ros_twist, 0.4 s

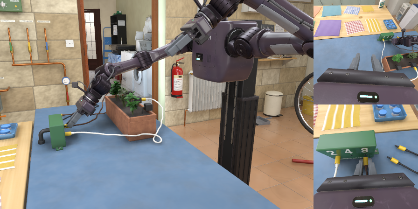R 766 -45 868, 67 -1 -74, 0 -100 0, 14. L 493 333 1180, 74 -19 -65, -25 -97 0, 34. Base. Camera 845 994 1222, -40 -87 -27, -91 42 0

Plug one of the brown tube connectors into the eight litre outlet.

right_twist: {linear: {x: 0.034, y: 0.000, z: 0.001}, angular: {x: 0.00, y: 0.00, z: 0.00}}
right_gripper: {position: 0.000}
left_twist: {linear: {x: -0.001, y: 0.000, z: 0.000}, angular: {x: 0.00, y: 0.00, z: 0.00}}
left_gripper: {position: 0.034}
cmd_vel: {linear: {x: 0.000, y: 0.000}, angular: {z: 0.000}}
